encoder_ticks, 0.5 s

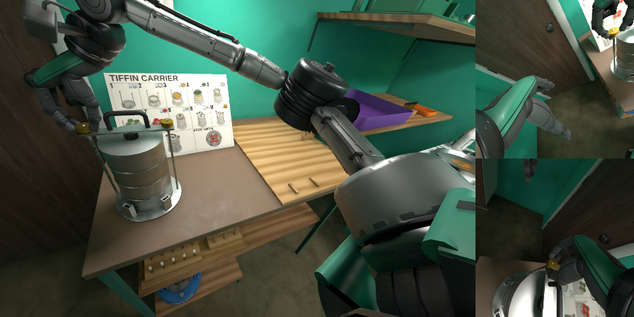R joints 113 28 -81 83 99 -68 0, 576 12 247, -1 1 -100, 55 84 0, 21, tips 15 29 124, 24 64 126, 6 66 126, -9 40 66, -21 39 60. L joints 81 62 -32 125 73 -106 47, 459 244 282, 0 0 -100, -100 0 0, 96, tips 15 12 123, 21 -106 124, 4 -106 125, -13 -107 122, -28 -104 102. Torso joints 184. Base. Head -35 29. Camera 163 -52 440, 60 -50 -62, -56 -82 12
3332,2366,1121,2988,3174,1277,2048,21,15,29,124,24,64,126,6,66,126,-9,40,66,-21,39,60,2973,2758,1689,3468,2880,838,2586,96,15,12,123,21,-106,124,4,-106,125,-13,-107,122,-28,-104,102,184,0,0,2048,1648,2383

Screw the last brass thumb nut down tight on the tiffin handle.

3440,2326,1003,3080,2955,1194,2681,2,18,57,114,21,48,121,5,51,120,-9,40,63,-20,39,57,2970,2759,1688,3469,2878,841,2587,96,15,12,123,21,-106,124,4,-106,125,-13,-107,122,-28,-104,102,185,0,0,2048,1650,2382
